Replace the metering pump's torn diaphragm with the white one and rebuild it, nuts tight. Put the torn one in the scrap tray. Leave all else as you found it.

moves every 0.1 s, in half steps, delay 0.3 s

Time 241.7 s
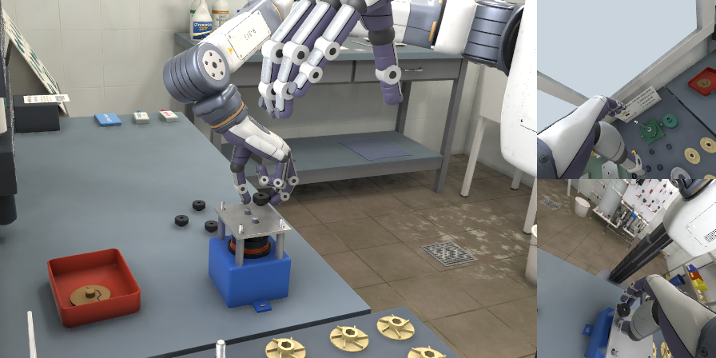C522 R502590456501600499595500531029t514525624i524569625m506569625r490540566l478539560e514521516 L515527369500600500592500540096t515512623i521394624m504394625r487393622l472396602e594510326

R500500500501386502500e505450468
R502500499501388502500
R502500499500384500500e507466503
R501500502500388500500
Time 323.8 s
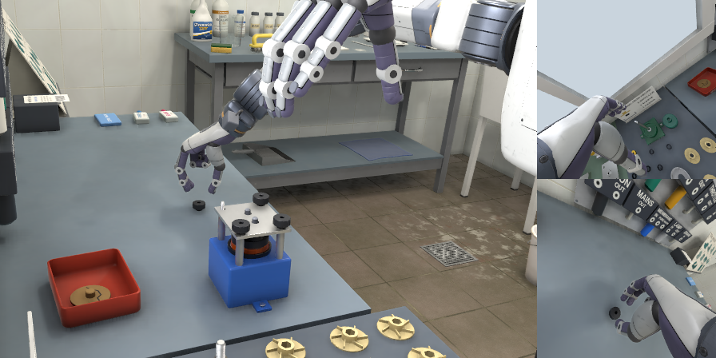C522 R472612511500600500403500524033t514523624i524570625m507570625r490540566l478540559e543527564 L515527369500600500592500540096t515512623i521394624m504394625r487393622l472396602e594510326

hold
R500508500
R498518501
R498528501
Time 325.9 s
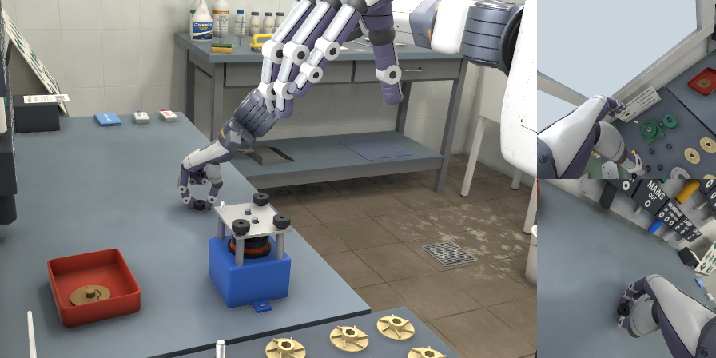C522 R472621511500600499402500521017t515530624i524562625m506562625r490540563l479540557e541529562 L515527369500600500592500540096t515512623i521394624m504394625r487393622l472396602e594510326

R501452497501492502500r500500497l500500498
R503430493501484502500
R504412481500478500500r500501497l500501498
R508406468499476498500
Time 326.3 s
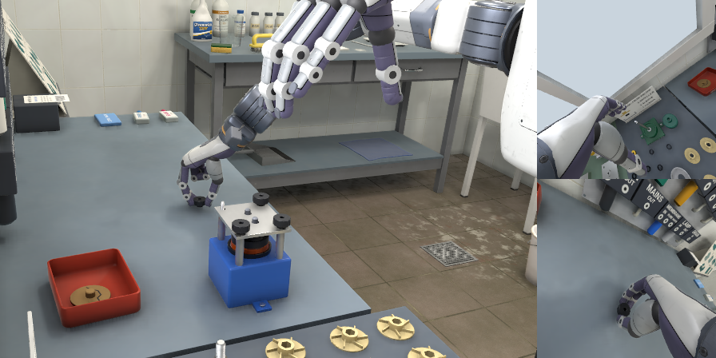C522 R472618511500600499402500520017t515531624i523563625m506562625r490540560l479540555e542529563 L515527369500600500592500540096t515512623i521394624m504394625r487393622l472396602e594510326

R512408451500474500500
R517416436500472500500t502522493r500501499l500501498
R519430422502472499500
R521442411502474499500
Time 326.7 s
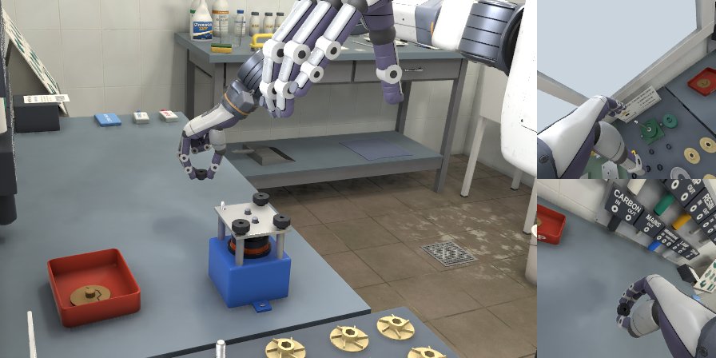C522 R473600506499600499400499506017t515531624i523563625m506562625r490541557l478541552e548527567 L516527370500600500592500540096t515512623i521394624m504394625r487393622l472396602e594510326

R524458404500474500500r499501499e460472466
R525468401500474500500e456472464
R525478398499472498500e451474453
R527486394499472498500
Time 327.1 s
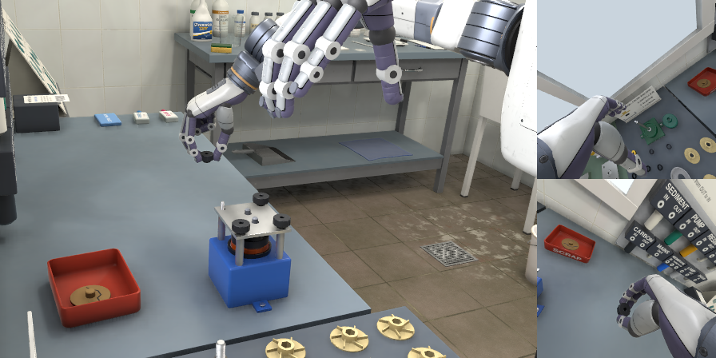C522 R477586490499600500401499487017t515531624i523563625m506562625r490542556l478542551e545524565 L516527369500600500592500540096t515512623i521394624m504394625r487393622l472396602e594510326

R527494394500474500500
R526496396500474500500
R524502407500476500500
R519506422497480499500
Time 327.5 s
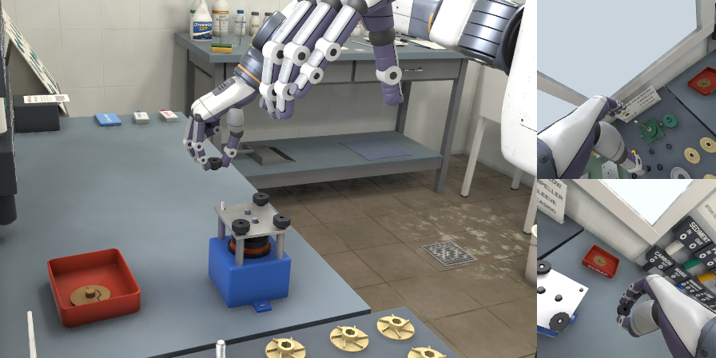C522 R483582469500600500405500468017t515531624i523563625m506562625r490543556l478542551e536519556 L516527369500600500592500540096t515512623i521394624m504394625r487393622l472396602e594510326

R512516451497486499500
R504520478500492500500
R501516494500496500500
hold
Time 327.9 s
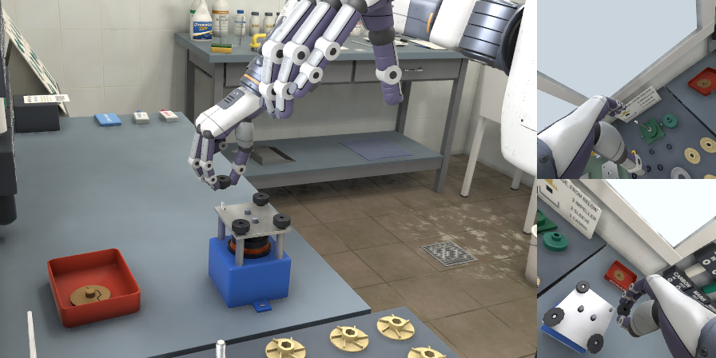C522 R487583452500600500411500454017t515531624i523563625m506562625r490543556l478542551e526517545 L515527369500600500592500540096t515512623i521394624m504394625r487393622l472396602e594510326

hold
hold
R500504500
R500510500
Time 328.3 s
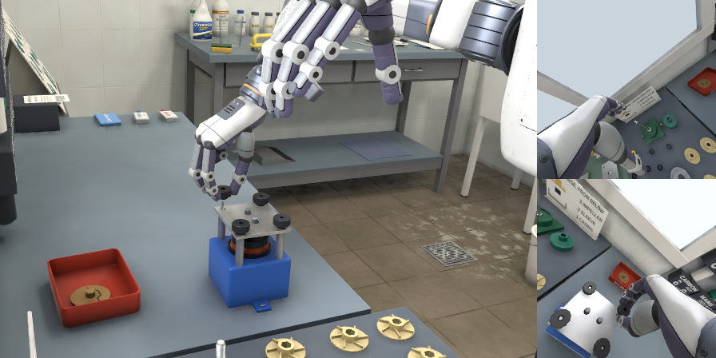C522 R488585450500600500413500451017t515531624i523563625m506562625r490543556l478542551e525518542 L515527370500600500592500540096t515512623i521394624m504394625r487393622l472396602e594510326

R498516501
R500516500
R500516500
R500512500
R500506500
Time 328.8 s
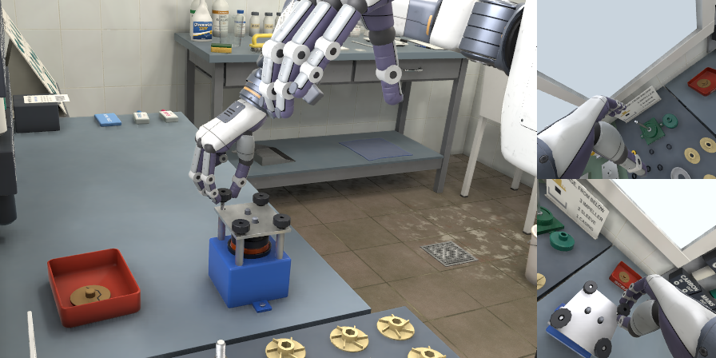C522 R488587450500600500413500451017t515531624i523563625m506562625r490543556l478542551e525518542 L515527369500600500592500540096t515512623i521394624m504394625r487393622l472396602e594510326

R500502500
hold
hold
R500500500500522500500e492494484
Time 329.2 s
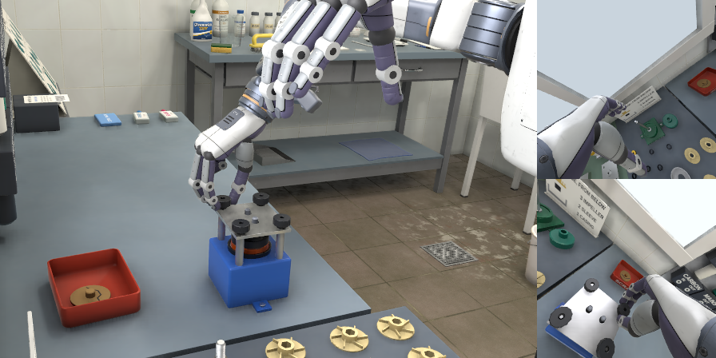C522 R487590450500600500413500451017t515531624i523563625m506562625r490543556l478542551e524520542 L515527369500600500592500540096t515512623i521394624m504394625r487393622l472396602e594510326

R500500500500546500500
R500500500500576500500
R499500498502596499500
R499500498502610499500e459498400
R499500498503614501500
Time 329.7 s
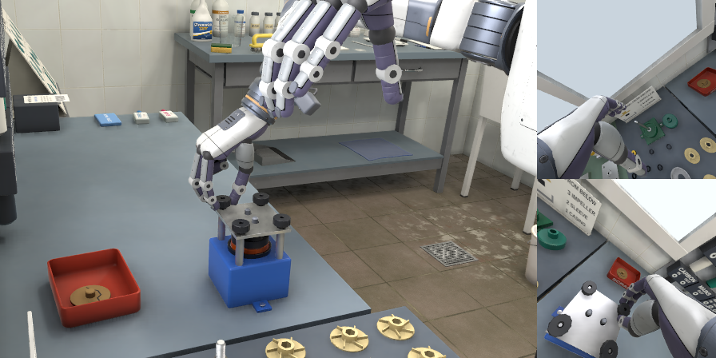C522 R488590450500600499406500465017t514531624i523563625m506562625r490543556l478542551e523519539 L516527370500600500592500540096t515512623i521394624m504394625r487393622l472396602e594510326

R499500498501612502500
R499500498500612500500e479502405
R498502501502614499500e488470404
R498500501502614499500e495454404
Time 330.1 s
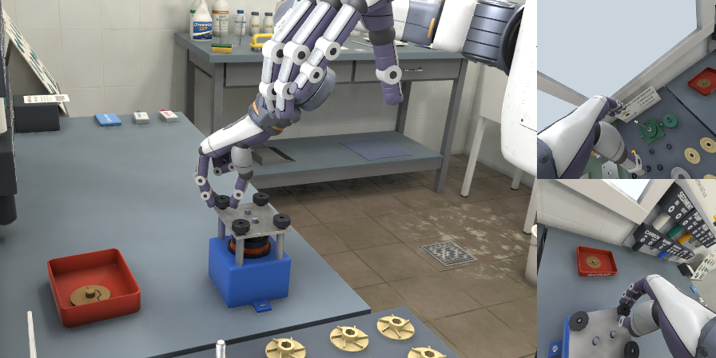C522 R487590450500600500406500535017t514531624i523562625m506562625r490543556l478542551e515519521 L516527369500600500592500540096t515512623i521394624m504394625r487393622l472396602e594510326

R497500499502614499500e500464418
R497500499500612500500
R497500502498612501500
R497500502498612501500
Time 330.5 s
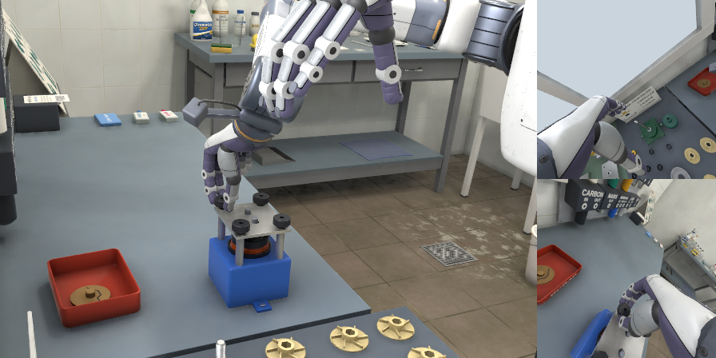C522 R487590450500600500459500591017t513531624i523562625m506562625r490543556l478542551e512515502 L516527369500600500592500540096t515512623i521394624m504394625r487393622l472396602e594510326

R498500501500612500500
R498500501500612500500t506521492i499489496m500489495
R497500502498612501500
R498500504498612501500
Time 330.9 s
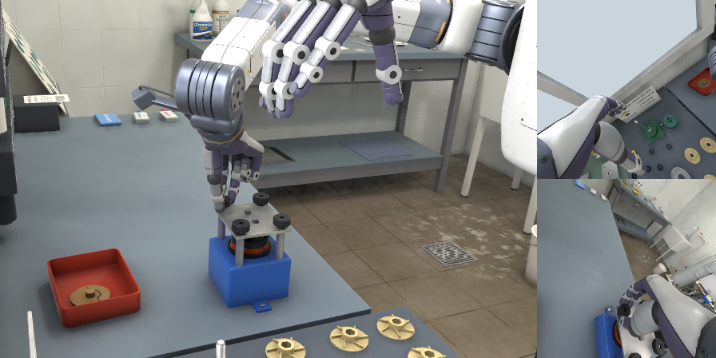C522 R487590450500600500535500594016t512531624i523562625m506562625r490543556l478542551e512518494 L515527369500600500592500540096t515512623i521394624m504394625r487393622l472396602e594510326

R498500504498612501500
R498500504498614501500
R498500504498614501500
R498500504498614501500e517496600
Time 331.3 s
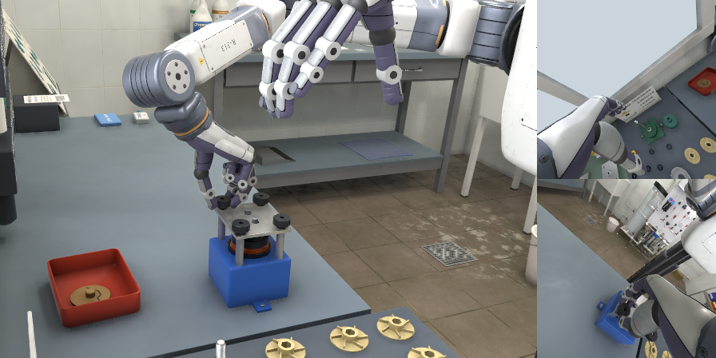C522 R487590450500600501591500542016t513531624i525562625m507562625r490543556l478542551e512524498 L516527369500600500592500540096t515512623i521394624m504394625r487393622l472396602e594510326

R501500504498614501500
R501500504498612501500
R501500504498614501500
R501500504499612503500t506521493
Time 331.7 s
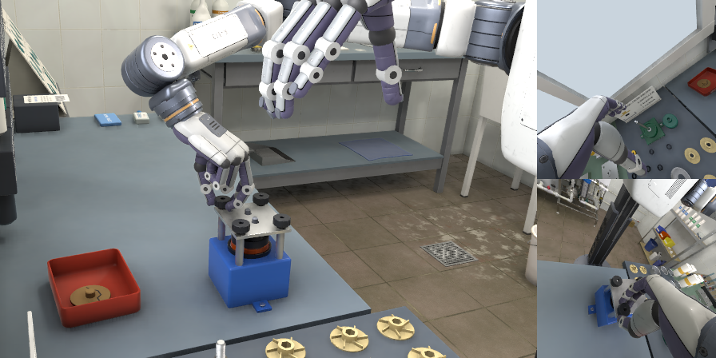C522 R487590450501600501594500465016t514531624i525562625m507562625r490543556l478542551e513525514 L515527369500600500592500540096t515512623i521394624m504394625r487393622l472396602e594510326

R502498503499606503500
R502500503499598503500e536462560
R501498502497572502500
R503498501497536502500
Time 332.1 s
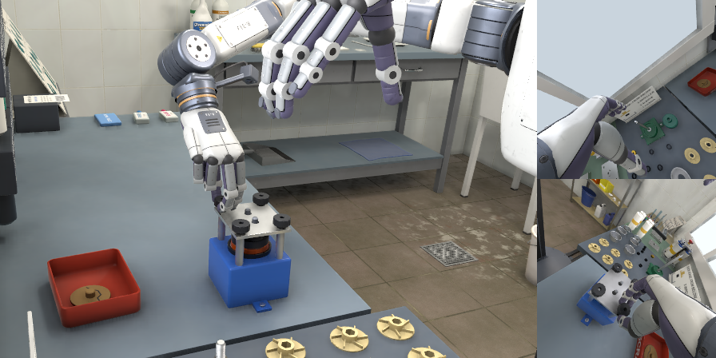C522 R487590450501600501542500409016t514531624i525562625m507563625r490543556l478542551e520523534 L515527369500600500592500540096t515512623i521394624m504394625r487393622l472396602e594510326

Ri497487496
hold
hold
R501498502501498502500t503515496i498491497m499492497
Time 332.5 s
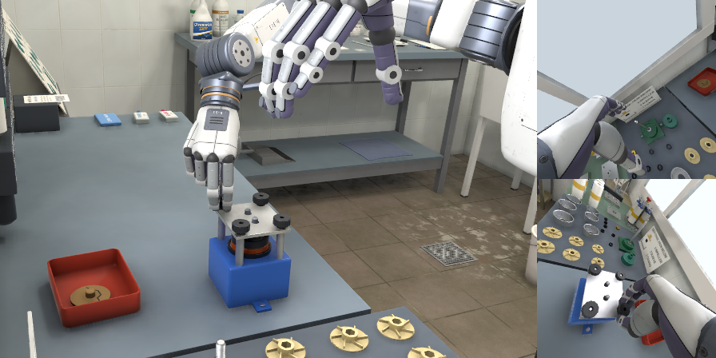C522 R487590450501600499492499400016t515531624i525562625m507562625r490543556l478542551e525517542 L516527369500600500592500540096t515512623i521394624m504394625r487393622l472396602e594510326

R501500502501492502500t501504499i500497499m500498499
R499500503500478500500t500499500i500501500m500501500
R499500503500458500500t500497500i500503500m500504500
R499500503502428499500t500495500i500505500m500505500
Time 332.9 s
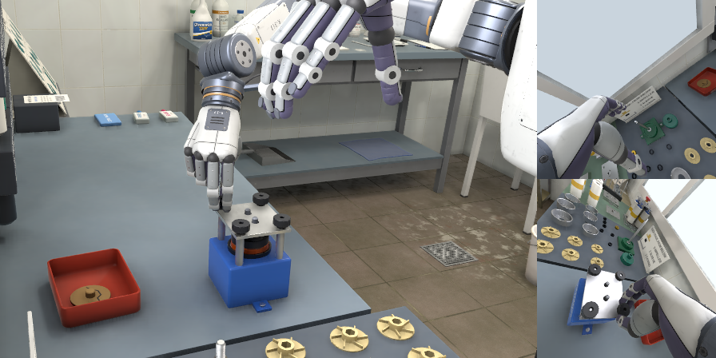C522 R487590450500600499492499400017t515531624i524562626m507562625r490543556l478542551e525517542 L515527369500600500592500540096t515512623i521394624m504394625r487393622l472396602e594510326

R500500500502402499500t500495500i499505500m500505500r500497503l500499501
R499500498500388500500t500497500i499504499m500504499r500498506l501498505
R498500497498382501500i499501500m500501500r500499505l501497505
R499500498500378500500r500500503l501498505
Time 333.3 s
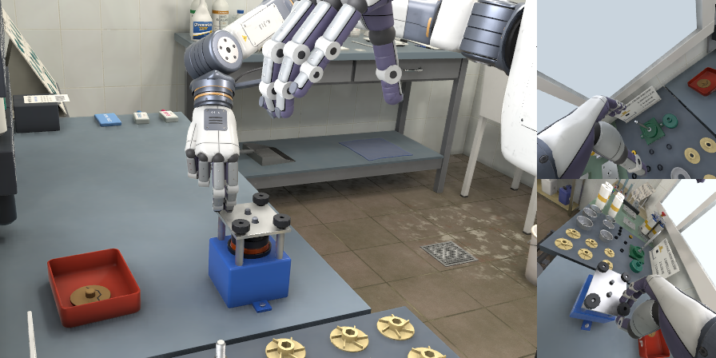C522 R487590451500600500521500402024t515528624i525567626m506567626r490543556l478542551e522521539 L516527370500600500592500540096t515512623i521394624m504394625r487393622l472396602e594510326

R501500497502378499500i500499500r500500502l500500503
R501500497503378501500m500499500r500500502l500501503e479496386
R499500498501380502500r500500502l500500502
R499500498501380502500r500500502
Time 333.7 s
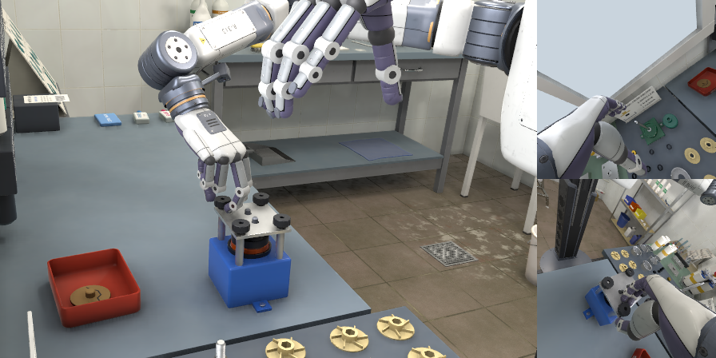C522 R487590450500600499584499446030t515525624i524570626m506570625r490540562l479539556e515525521 L515527369500600500592500540096t515512623i521394624m504394625r487393622l472396602e594510326

R500500500501380502500r500500502e498466426
R500498500502378503500r500500502l501500501
R498496501502380503500e505444458
R500500500501380502500
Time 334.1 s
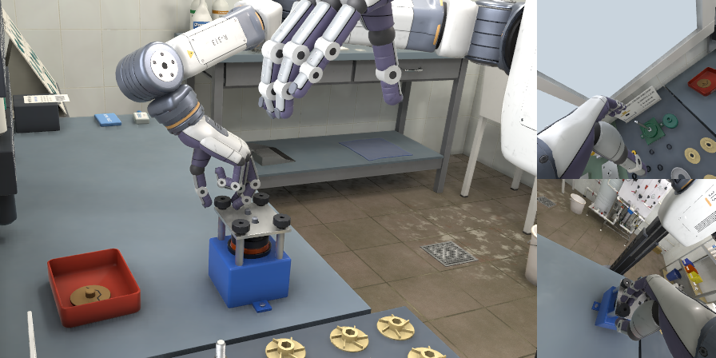C522 R487590450501600499596499527030t515524624i524569625m506569625r490540564l478539559e512525501 L515527369500600500592500540096t515512623i521394624m504394625r487393622l472396602e594510326

R498500501501380502500
R501500502500380500500e506460515
R501500502502382499500
R501500502502380499500e506470549
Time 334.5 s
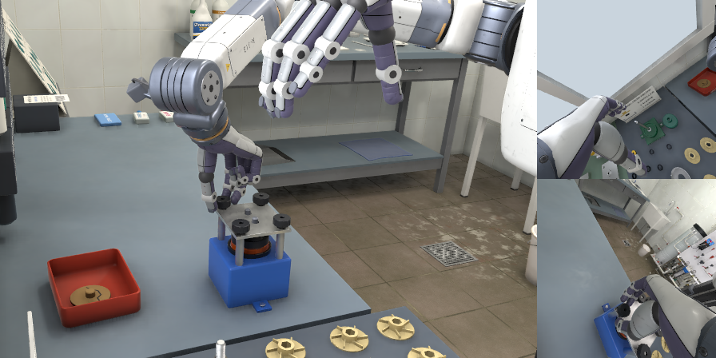C522 R487590450500600500544500590030t515524624i524569625m506569625r490540566l479539560e512515493 L515527369500600500592500540096t515512623i521394624m504394625r487393622l472396602e594510326

R502500499500382500500
R500498500500382500500
R501500502500382500500
R501500502500382500500e518506609
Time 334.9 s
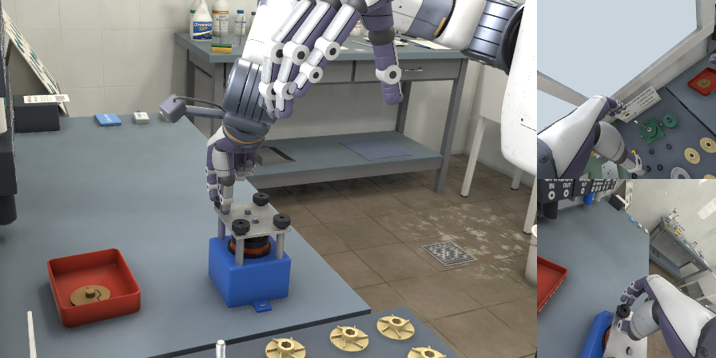C522 R487590450500600500463500593030t515524624i524569625m506569625r490540566l479539560e514508499 L515527369500600500592500540096t515512623i521394624m504394625r487393622l472396602e594510326

R501500502498382501500
R499500503498382501500e534530625
R499500503500382500500
R499500503500392500500
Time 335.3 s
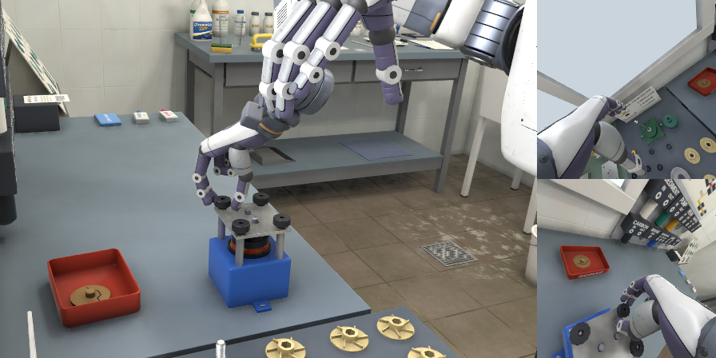C522 R487590450500600500406500534030t515524624i524569625m506569625r490540566l479539560e516506516 L516527369500600500592500540096t515512623i521394624m504394625r487393622l472396602e594510326

R498500501499406498500e530490552
R496500501497422499500
R494498499497452499500
hold
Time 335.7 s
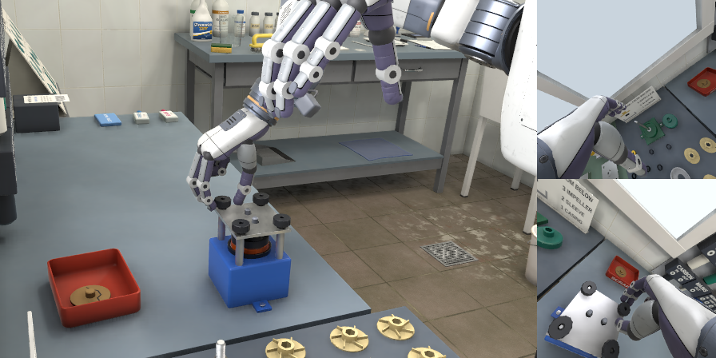C522 R488590450500600501410500455030t515524624i524569625m506569625r490540566l479539560e523510537 L515527370500600500592500540096t515512623i521394624m504394625r487393622l472396602e594510326

hold
hold
Rt500501500i500499500m500498500
R500500500500502500500t500505500i500495500m500495500
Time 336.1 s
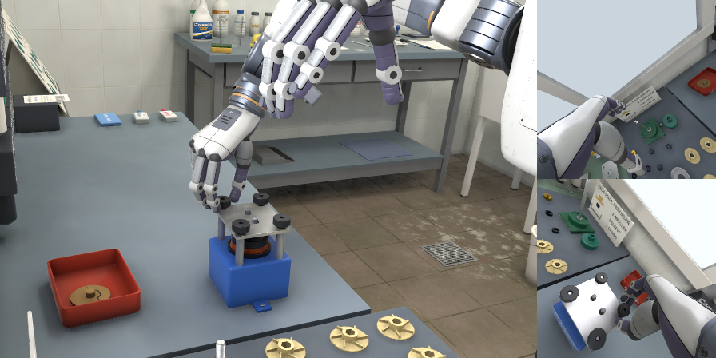C522 R488590450500600500433500426030t515524624i524569625m506569625r490540566l479539560e526508541 L515527369500600500592500540096t515512623i521394624m504394625r487393622l472396602e594510326

R501500502500504500500m500495500
R501500502500504500500t500504500i500495500m500495500e501514509
R500500500500506500500t500504500i500499500m500499500e499518506
R500500500500520500500t500504500e497528507
R501500502500540500500t500504499i499497499m500496498e493534500
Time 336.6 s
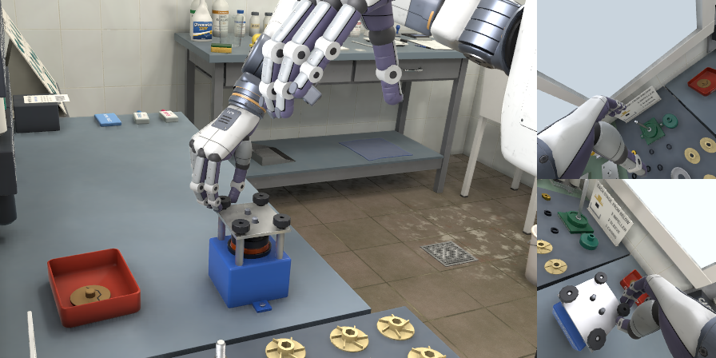C522 R488590450500600500432500427022t515528624i524566625m506565626r490540566l479539560e526508541 L515527369500600500592500540096t515512623i521394624m504394625r487393622l472396602e594510326

R500502500500574500500t501512496i499492498m499491497r500500498l500500498e480538477
R499502498500600500500t502519493i498487496m499487495r500500497
R501500497501616502500t502520493i498487496l501500497
R501500497501620502500t503521492i498487496m500489495r500500497
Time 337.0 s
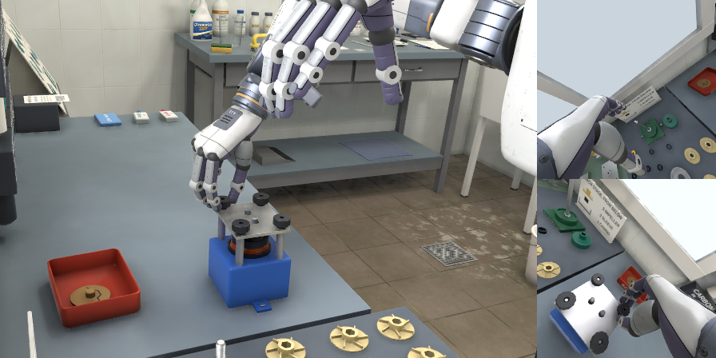C522 R488590450500600500422500438020t515530625i524565626m507565626r490540566l479539560e525513542 L516527370500600500592500540096t515512623i521394624m504394625r487393622l472396602e594510326

R498500497500620500500t503521493r500500497l501501497e460500387
R499500498500620500500m500490496e468494389
R498500497502622499500i498489496r500500497l500500498
R498500497502622499500t504522492l500500498e483502400
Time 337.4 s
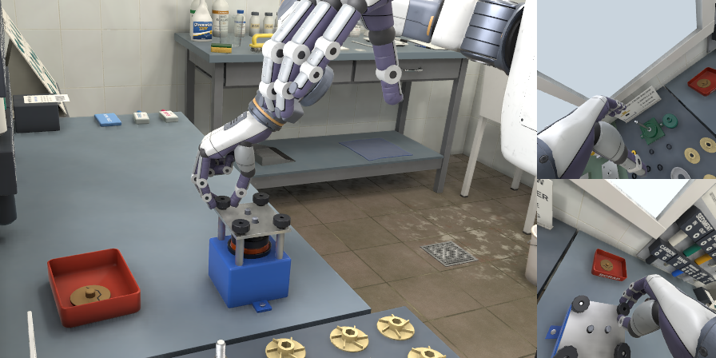C522 R488590450500600499400500508017t514531624i524563625m506562625r490540563l479539557e518516528 L515527369500600500592500540096t515512623i521394624m504394625r487393622l472396602e594510326

R496500498502620499500r500501497l500500498e493480408
R497500499502618499500e499474416
R496500501502622499500t506522492i498489497r500501498l500501498e502480428
R496500501500622500500
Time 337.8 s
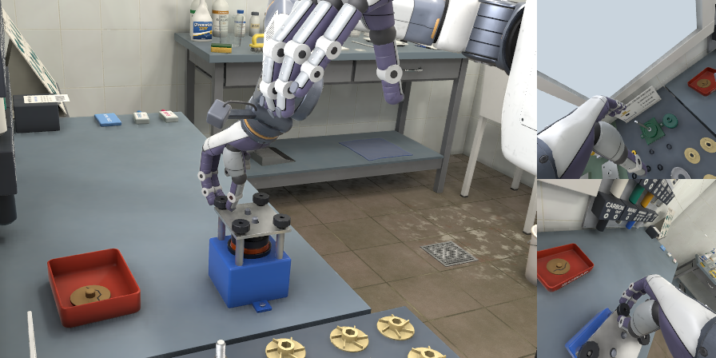C522 R488590450500600499439500579017t513531624i524563625m506562625r490540559l479540554e513517508 L516527369500600500592500540096t515512623i521394624m504394625r487393622l472396602e594510326

R494500502498620501500e498520475
R494500502497620499500r500501499l500501499
R495500503497622499500
R493500504500622500500
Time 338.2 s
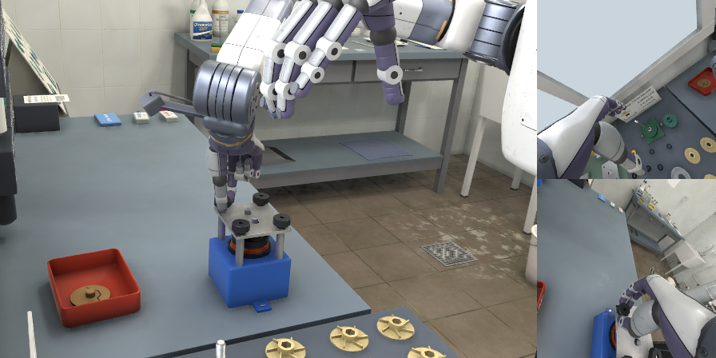C522 R488590449500600501518499598017t514531624i524563625m506562625r490541557l478541552e513514494 L516527369500600500592500540096t515512623i521394624m504394625r487393622l472396602e594510326

R495500506500622500500e498516547
R496500505498622501500e501508569
R497500507498622501500
R497500507497622499500
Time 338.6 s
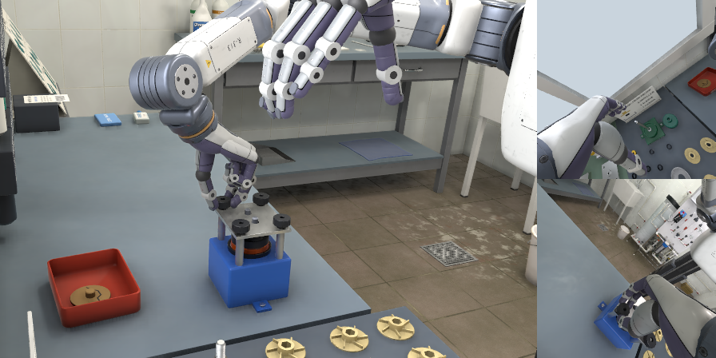C522 R487590449500600501584499554017t514531624i524563625m506562625r490542556l478542551e512520495 L515527369500600500592500540096t515512623i521394624m504394625r487393622l472396602e594510326

R497502507498624501500
R499500506498622501500
R500500507497620502500
R500500507497620502500
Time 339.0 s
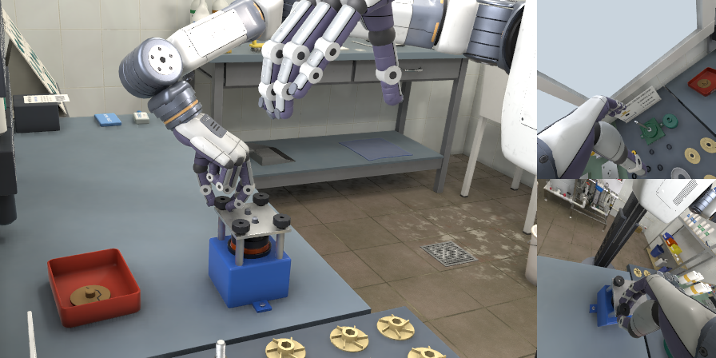C522 R487590450501600501597500474016t514531624i524563625m506562625r490542556l478542551e513521510 L515527369500600500592500540096t515512623i521394624m504394625r487393622l472396602e594510325

R502500506498612501500t506521493i497487496r499501500
R501502504498604501500
R502500503498580501500e527458537
R502500503497542502500
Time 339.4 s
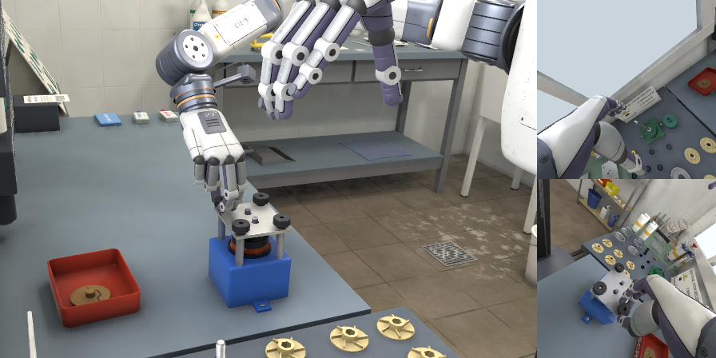C522 R487590450500600501545501411016t514532624i525563626m506563625r490542556l478542551e519519532 L515527369500600500592500540096t515512623i521394624m504394625r487393622l472396602e594510325

R501502502498514501500
hold
hold
R501500502
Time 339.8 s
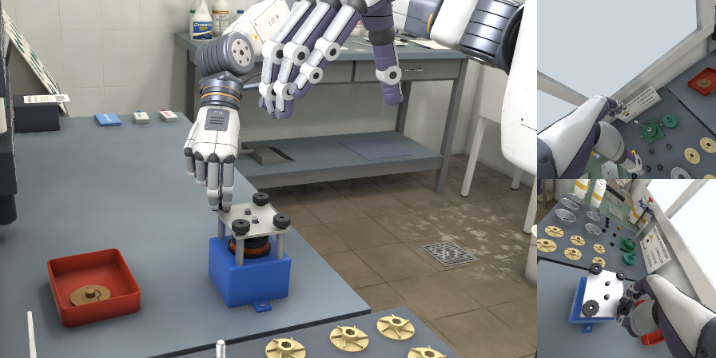C522 R487590450500600500493500400017t516532624i524564626m506563625r489543556l478542551e524513540 L515527369500600500592500540096t515512623i521394624m504394625r487393622l472396602e594510326

Rt502520493i498486495
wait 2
R501500502500498500500t502518494i498489496m500491496
R501500502500492500500t501507498i499495499m500496499
R501500502500478500500t500499500i500501500m500501500
R501500502500458500500t500497500i500503500m500503500
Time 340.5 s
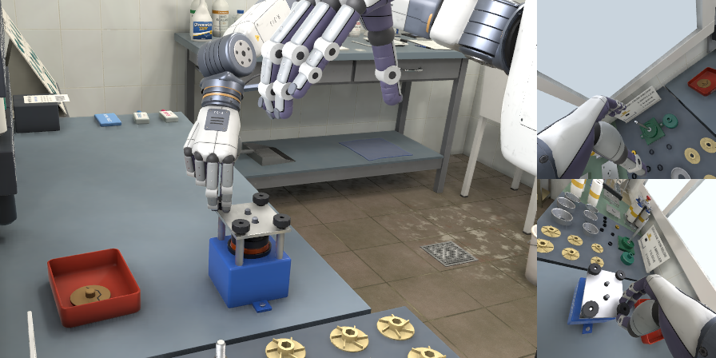C522 R487590450500600500492500400016t516532624i524563626m506562625r489543556l478542551e525513541 L515527369500600500592500540096t515512623i521394624m504394625r487393622l472396602e594510326

R500502500500428500500t500495500i500504500m500504500
R497502499498402501500t499494500i500505499m500505499r500499502l500499503
R497500499500388500500t499496500i500503500r500498506
R496498498500382500500i500501500r500499505l501498506
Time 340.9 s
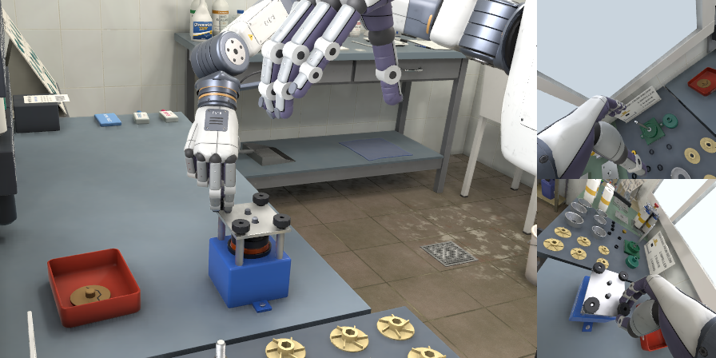C522 R487590450501600500507500400020t516530624i524566626m506565626r489543556l478542551e523515539 L515527369500600500592500540096t515512623i521394624m504394625r487393622l472396602e594510326

R498498497500378500500m501500500l501499503
R501500497502380499500r500500502l500500503
R502500499502380499500r500500502l500500502e480498388
R499498498503380501500
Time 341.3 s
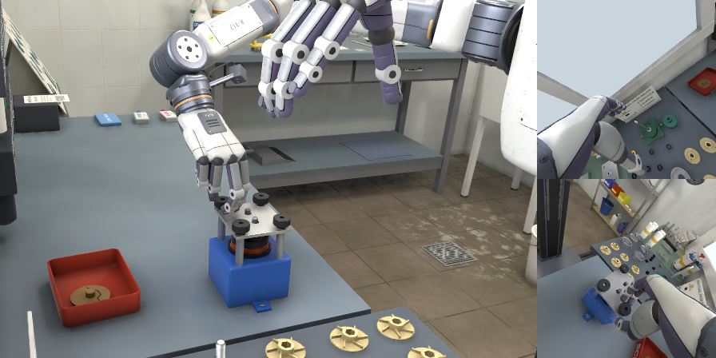C522 R487590450500600500572500431030t516525624i524570626m506570625r490541561l478540554e516521525 L515527370500600500592500540096t515512623i521394624m504394625r487393622l472396602e594510326

R497498499501380502500r500500502
R499498498501378502500l501500501
R500498500501380502500r500500502e501478451
R500498500501380502500e505454461
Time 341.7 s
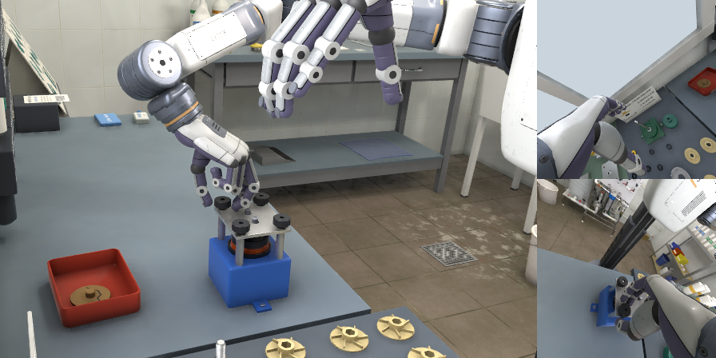C522 R487590450501600499600499506030t516525624i524569626m507569625r490541563l478540558e512522504 L515527369500600500592500540096t515512623i521394624m504394625r487393622l472396602e594510326

R498500501501378502500r500499501l500499501
R498500501501380502500
R500500500501380502500e506460515
R501498502501382502500
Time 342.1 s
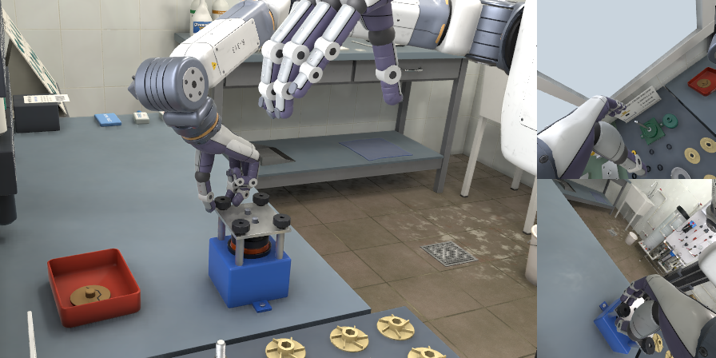C522 R487590450501600499562500579030t516525624i524569626m507569625r490541565l479540559e512518494 L515527369500600500592500540096t515512623i521394624m504394625r487393622l472396602e594510326

R501498502500380500500
R503500501500382500500
R501500502500382500500
R501500502500382500500e515490589
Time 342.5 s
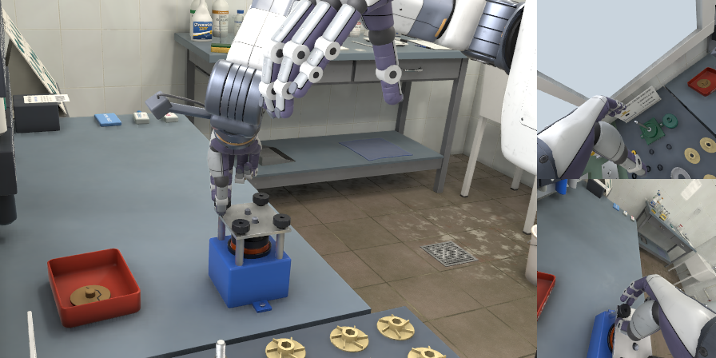C522 R487590450499600500482500598030t516525624i524569626m507569625r490540566l478539560e513509496 L515527369500600500592500540096t515512623i521394624m504394625r487393622l472396602e594510326

R501500502500382500500e518508609
R501500502500382500500e524532624
R499500503500380500500
R499502503500382500500
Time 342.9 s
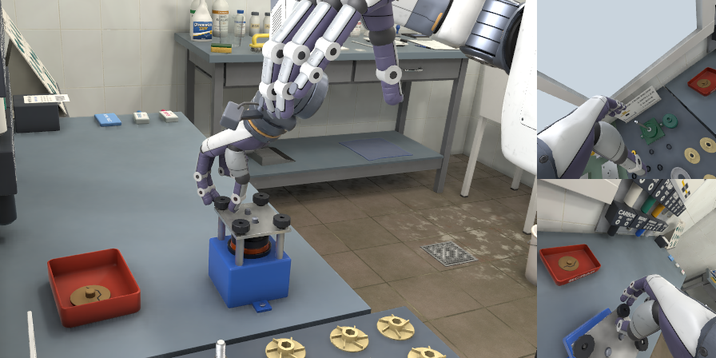C522 R487590450500600500415500553030t516525624i524569626m507569625r490540566l478539560e515505510 L516527369500600500592500540096t515512623i521394624m504394625r487393622l472396602e594510326

R498500501498394501500
R498500501497406499500
R496500501499420498500e521486531
R494498502497452499500
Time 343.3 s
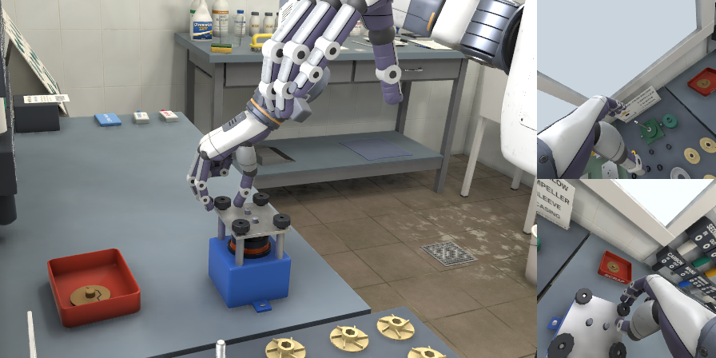C522 R488590450500600501404500473030t516525624i524569626m507569625r490540566l478539560e521509533 L515527370500600500592500540096t515512623i521394624m504394625r487393622l472396602e594510326

hold
R498500501
hold
Ri500498500m500499500
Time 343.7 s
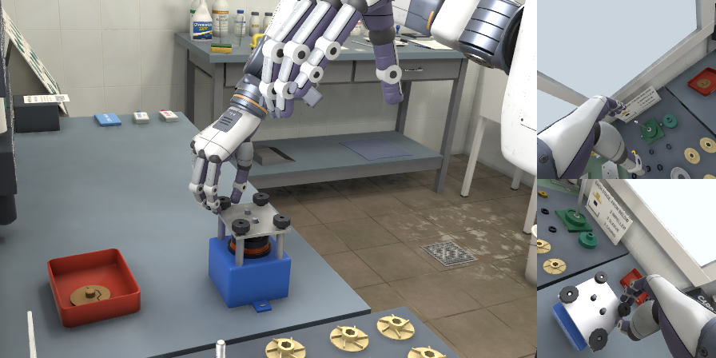C522 R488590450500600500432500427030t516525624i524569626m507569625r490540566l478539560e526508541 L515527369500600500592500540096t515512623i521394624m504394625r487393622l472396602e594510326

Rt499509500i500494500m500495500
R502500499500502500500e499510503
R502500499500504500500t500504500i499494500m500495500e499516506
R500500500500506500500t500498500i499499500m500498500e499516506
R500500500500516500500t502508498i499495499m499496499r500500499l501500499e498522504
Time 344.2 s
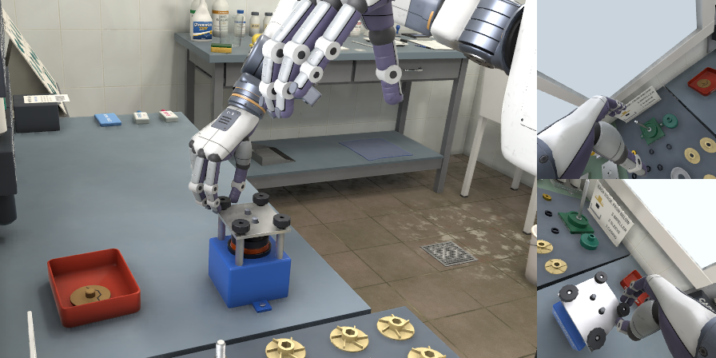C522 R487590450500600499432500426026t515526624i524567626m507567625r490540566l478539560e526508541 L515527369500600500592500540096t515512623i521394624m504394625r487393622l472396602e594510326

R501502502500530500500t502518495i499491497m499493497r500500497l501500497e496528501
R503502501502558499500t503524492i498488496m499490496e485540486
R502500499502590499500t503521492m500491496r500500497l501501497
R499500498501612502500t503513496i498491497m500494497r500500497l501501497
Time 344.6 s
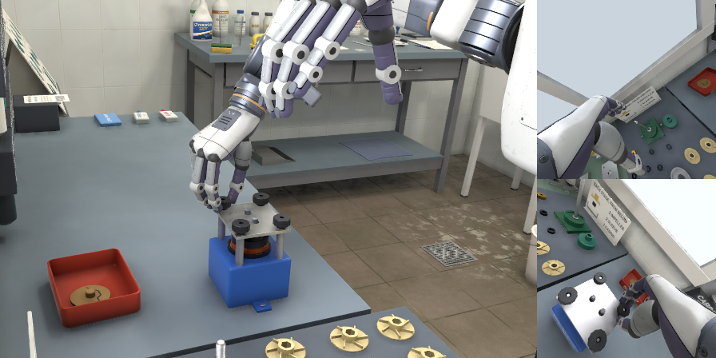C522 R487590450500600499428500430020t514529624i524564626m507564625r490540566l478539559e526512542 L515527369500600500592500540096t515512623i521394624m504394625r487393622l472396602e594510326

R498500497501620502500t503515495i498490497m500493497
R499500498501620502500t503518494i498489497m500492497r500501497l500500498
R497500499500622500500t503521492i498489496r500501497l500500498e464496387
R497500499500622500500m500491496l500500498
